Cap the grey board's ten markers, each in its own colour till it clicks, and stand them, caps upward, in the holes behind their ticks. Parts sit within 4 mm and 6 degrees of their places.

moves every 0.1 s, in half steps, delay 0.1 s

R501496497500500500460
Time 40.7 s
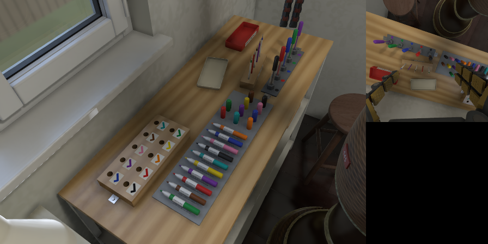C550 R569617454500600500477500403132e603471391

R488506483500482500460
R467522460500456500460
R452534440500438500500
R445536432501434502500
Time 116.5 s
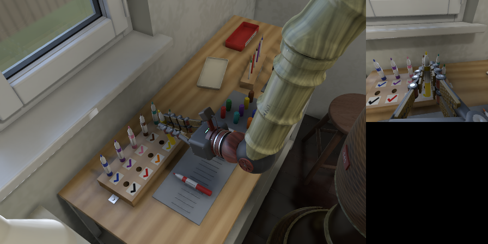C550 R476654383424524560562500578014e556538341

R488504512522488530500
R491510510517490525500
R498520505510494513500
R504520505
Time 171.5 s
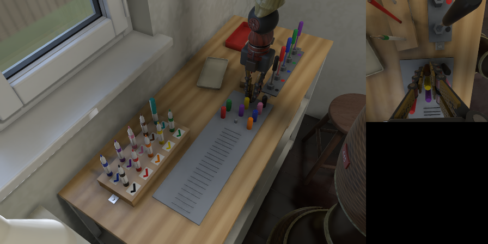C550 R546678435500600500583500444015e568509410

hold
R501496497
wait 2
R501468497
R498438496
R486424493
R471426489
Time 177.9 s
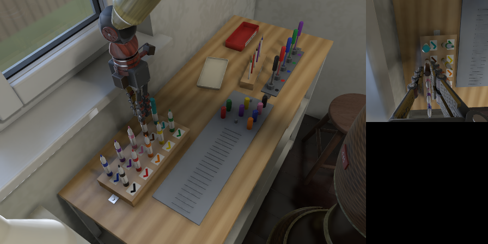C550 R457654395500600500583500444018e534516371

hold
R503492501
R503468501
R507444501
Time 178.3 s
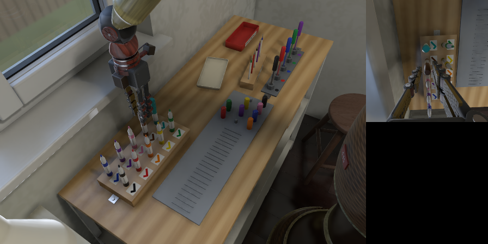C550 R457653395500600500583500444028e535514371

R533442505
R564456512
R589472518
R599484523
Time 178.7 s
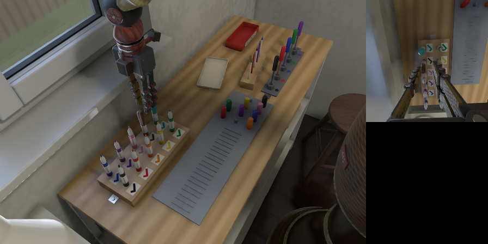C550 R466642397500600500583500444028e544502372

R607496521
R608502523
R608510523
R606516524
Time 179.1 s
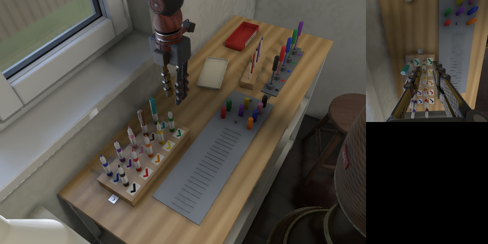C550 R486642402499600500583500444028e552494375

R604522525
R602526525
R602530525
R601534526
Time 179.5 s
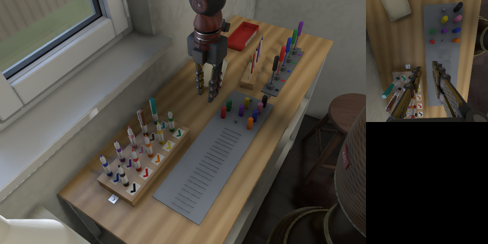C550 R509647407499600500583500444028e560490380

R598538525
R596540526
R594544527
R592546526
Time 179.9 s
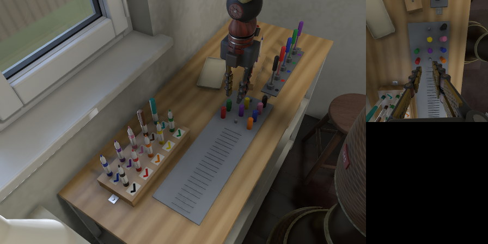C550 R533657414500600499583500444028e567493391

R587548526
R577546521
R547528512
hold
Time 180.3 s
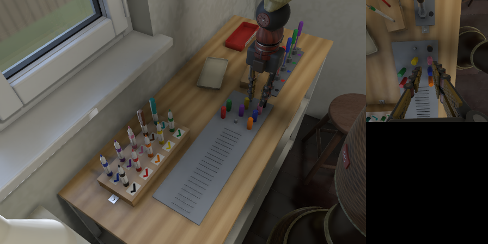C550 R549667420500600499583500444028e571498399

R499496498
Re489498509
hold
hold
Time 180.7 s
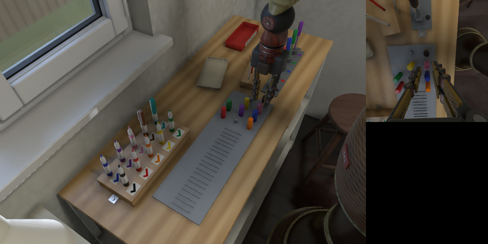C550 R551669420500600500583500444028e571499401

R502512499
R502526499
R501534497
R501532497
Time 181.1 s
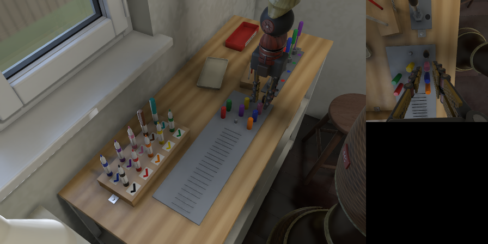C550 R551672420500600500583500444028e569501402

R503524497
R501510497
R503502497
hold
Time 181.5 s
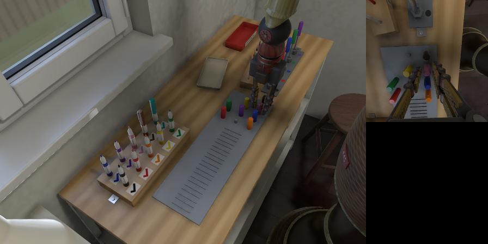C550 R551678420500600500583499444028e567506404

hold
R500496500501500502472
hold
R501496497500500500500
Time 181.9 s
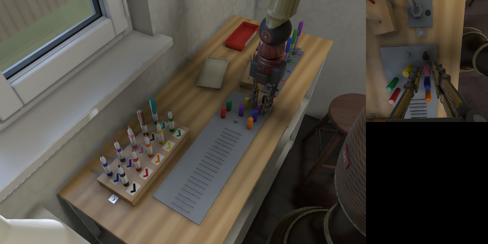C550 R551678420500600500583500444028e567507404

hold
hold
hold
hold
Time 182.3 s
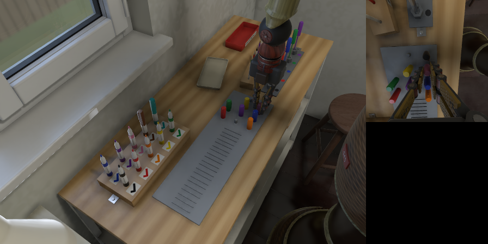C550 R551678420500600500583500444016e567506404

hold
hold
hold
hold
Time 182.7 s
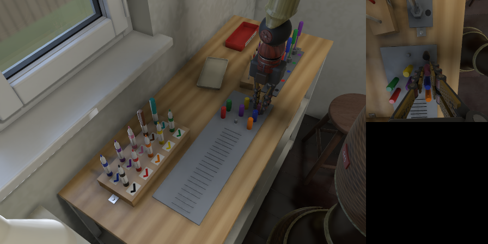C550 R551678420500600500583500444015e567507404

hold
hold
R500498496
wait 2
R501468497
R498438496
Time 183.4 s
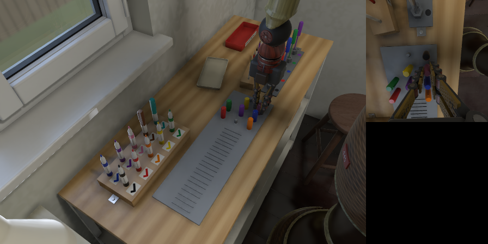C550 R551678420500600500583500444015e567507404

R480424493
R457428486
R432434479
R417440475
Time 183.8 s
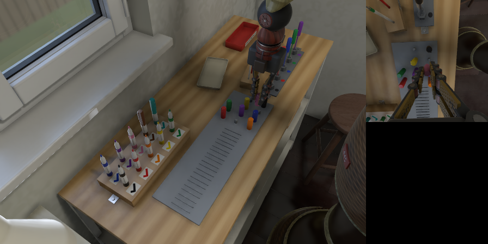C550 R544662418500600500583500444015e569493394

R410446469
R409452465
R406458464
R405462462
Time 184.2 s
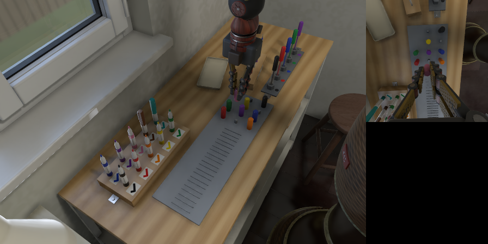C550 R524651411500600500583500444015e564489383

R403466461
R403470461
R402474464
R404476463
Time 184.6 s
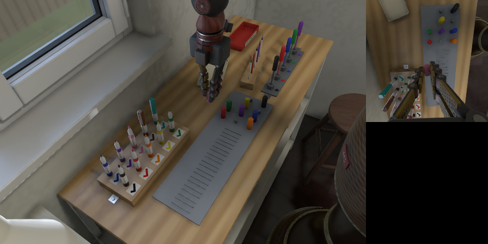C550 R503645403501600500583500444015e557490375

R403478461
R401480462
R399484463
R400490465
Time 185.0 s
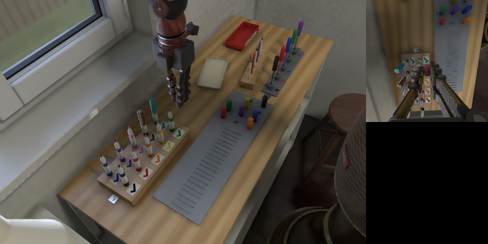C550 R483641396501600500583499444015e550494371

R400494465
R402496466
R407500466
R418504472
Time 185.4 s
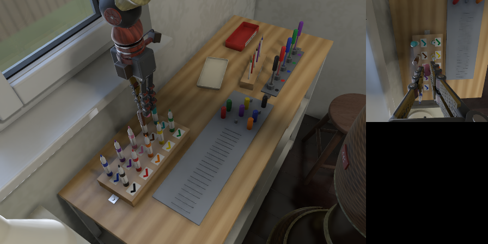C550 R458640386501600500583499444015e537507365

R453502483
hold
R505494502
hold
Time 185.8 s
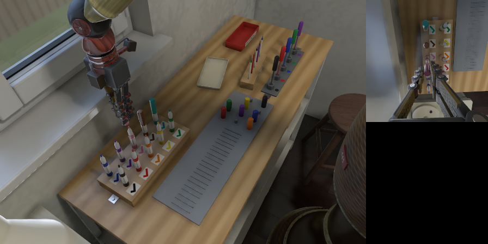C550 R449641383500600500583500444015e534511363

hold
hold
R500500504
hold
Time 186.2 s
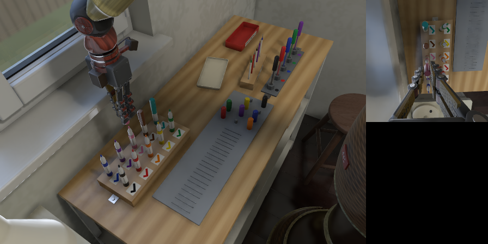C550 R449641383500600500583500444015e534512364

hold
R503496503
hold
hold
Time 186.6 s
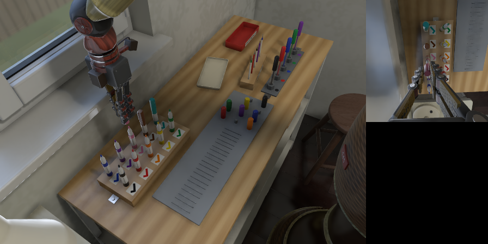C550 R449641384500600500583500444015e534512364

R504520500
R506544499
R506554499
R503546501
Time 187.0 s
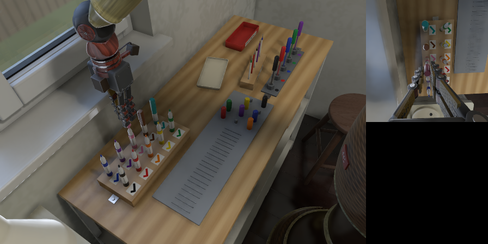C550 R449646384500600500583500444015e533515364

R504534500
R504522500
R504510500
R504508500
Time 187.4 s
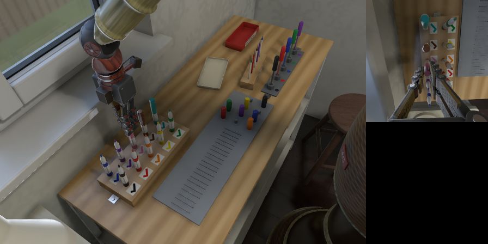C550 R449654383500600500583500444015e531520365

R504502500
R503496501
R503494501
hold
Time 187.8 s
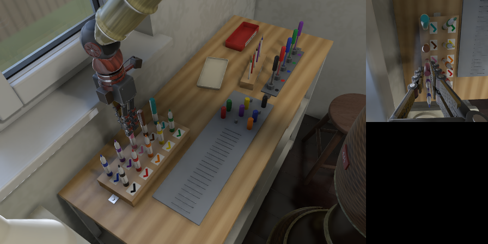C550 R449654383500600500583500444014e531520365

hold
hold
R505494502
R505492502
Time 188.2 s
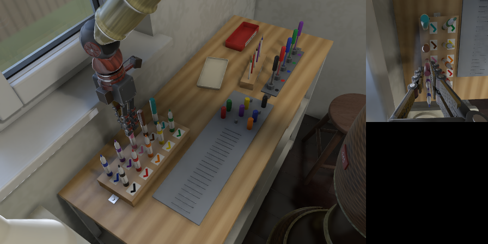C550 R449654383500600500583500444014e531520365

R504492500
R504494500
hold
hold
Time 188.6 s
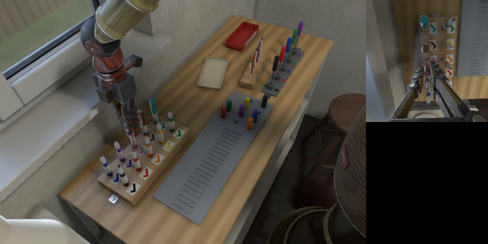C550 R450654383500600500583500444015e531519365

R503496501
R503496501500500500513
hold
hold
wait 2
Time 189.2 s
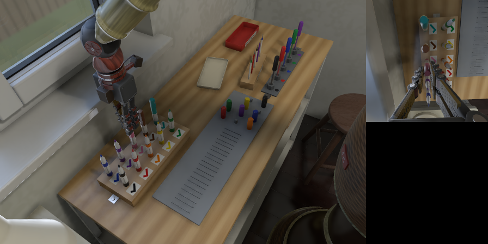C550 R450653383500600500583500444017e531519364

hold
hold
hold
R503488501
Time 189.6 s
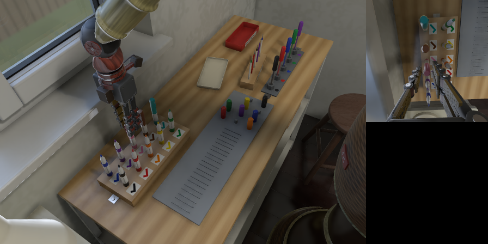C550 R450653383500600500583500444028e531519364

R503462501
R510440502
R533442510
R561462515
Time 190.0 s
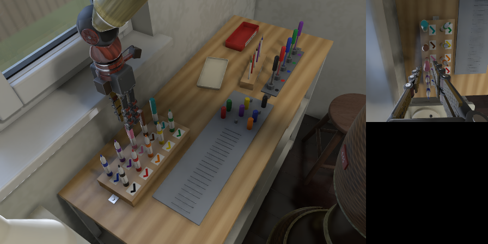C550 R452644384499600500583501444028e535511364

R579480522
R590492527
R600502529
R604508529
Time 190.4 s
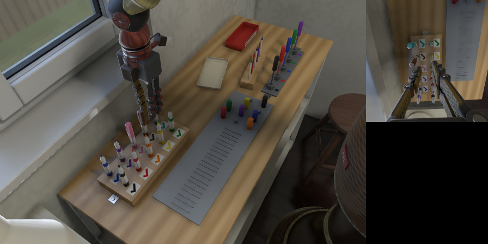C550 R468642389499600500583501444028e542502367

R606514533
R604518534
R602522534
R600526535
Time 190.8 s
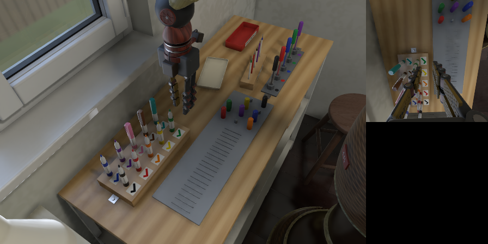C550 R494647397499600500583501444028e553494373

R599530538
R596532541
R593536543
R587540545
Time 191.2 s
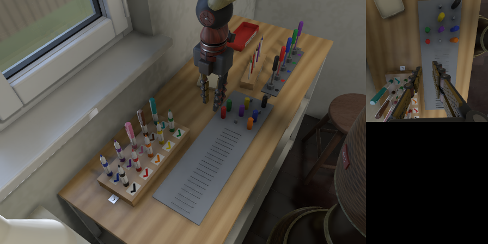C550 R514655406499600500583500444028e559494381

R586542548
R583544547
R575544544
R558540534
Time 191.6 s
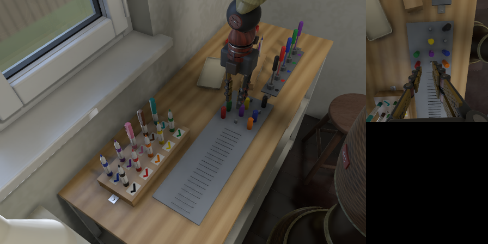C550 R530664415499600499583500444028e563497390

R531520517
hold
hold
hold
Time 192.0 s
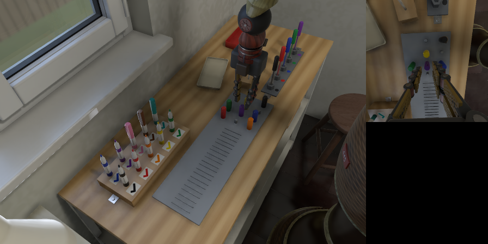C550 R536668419500600500583500444028e565501396

R502498499
hold
R500500500
R499500498
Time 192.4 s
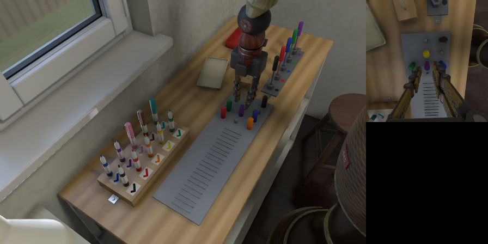C550 R536669419500600500583500444028e564501396

hold
hold
R501498497
R502510495
R502524495
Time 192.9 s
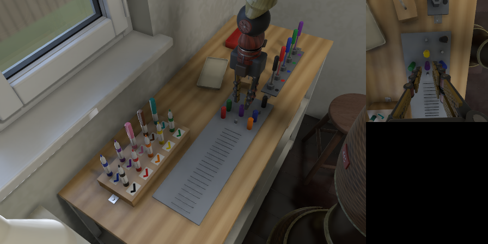C550 R536669419500600500583500444028e564502396

R500532496
R501532497
R501524497
R503512497
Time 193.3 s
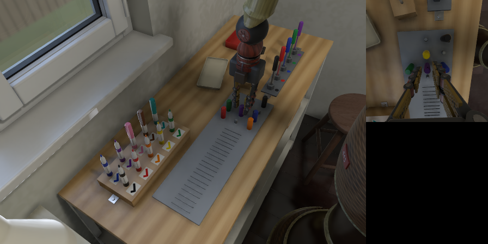C550 R535676419500600500583500444028e561507398

R503502497
hold
hold
R502498499500500500472
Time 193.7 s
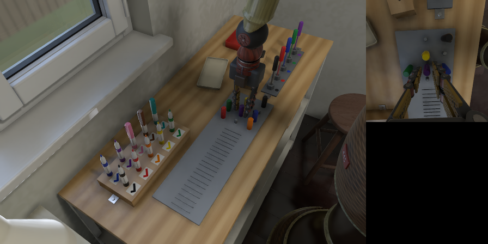C550 R536678418500600500583500444028e561509398

hold
hold
R501496497
hold
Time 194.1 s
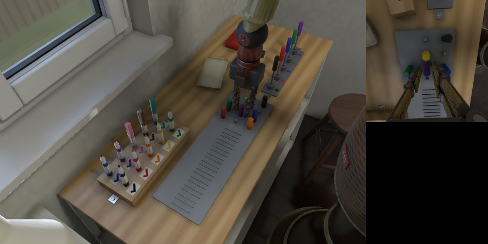C550 R536678419500600500583500444023e561509398

hold
hold
hold
hold
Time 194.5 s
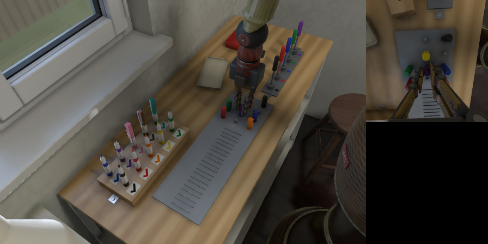C550 R536678419500600500583500444015e561509398

hold
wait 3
R501496497
R500494496
hold
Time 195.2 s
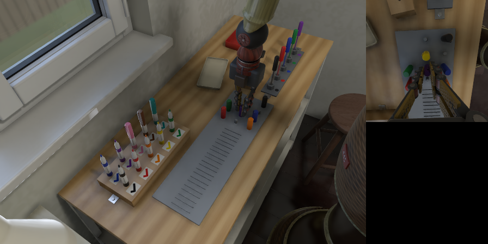C550 R536678419500600500583500444014e561509398

hold
hold
R503468497
R498440494
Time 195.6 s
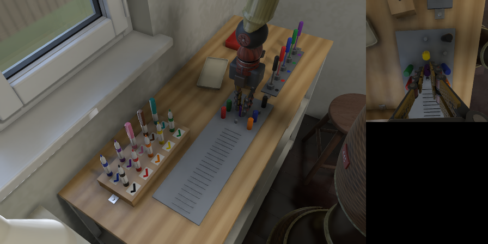C550 R536677418500600500583500444014e562507397

R480426489
R462432477
R439436470
R426442464
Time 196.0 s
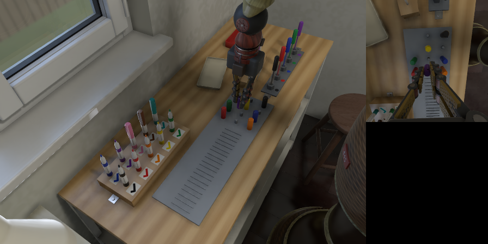C550 R530663415500600500583500444014e563496389

R417446459
R416450456
R415454454
R412458453
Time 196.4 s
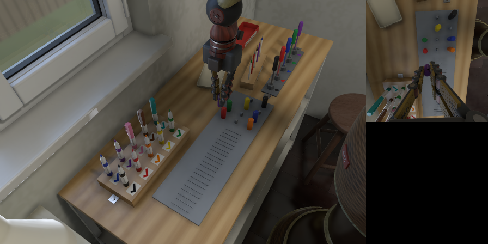C550 R514653407500600501583500444014e560493381

R408464455
R408468455
R407470455
R408474453
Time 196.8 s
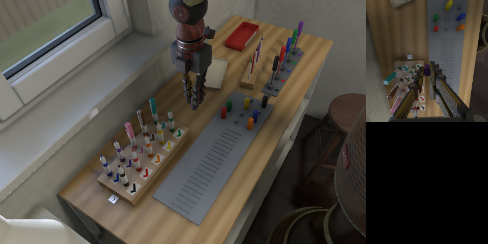C550 R491644396501600500583500444014e552494371

R406478454
R406480453
R406484453
R406488453
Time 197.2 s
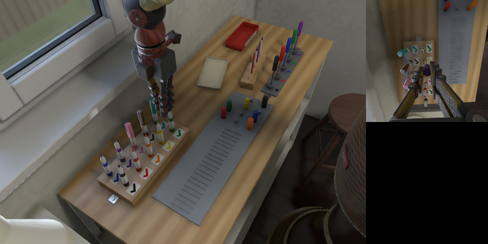C550 R470640385501600500583500444014e543500364

R407496455
R409498456
R418502461
R431504467
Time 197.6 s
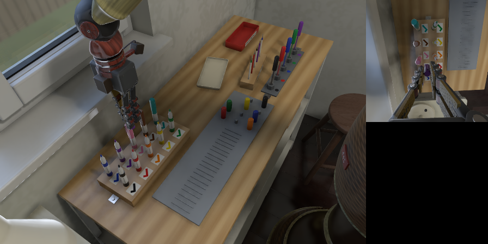C550 R451640376501600500583499444014e536509360

R462504482
hold
hold
hold
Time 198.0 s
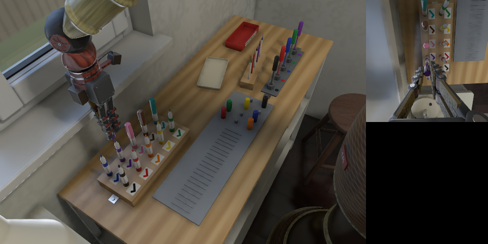C550 R441641371500600500583500444014e531516357

hold
hold
R501498502
R502498504
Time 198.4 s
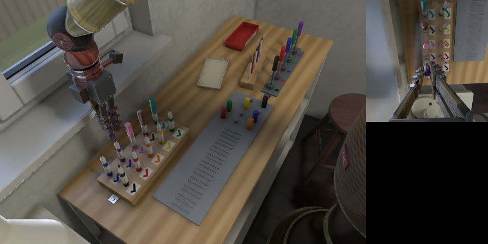C550 R442641371500600500583500444014e531516357

hold
Re484512503
R503496503
hold
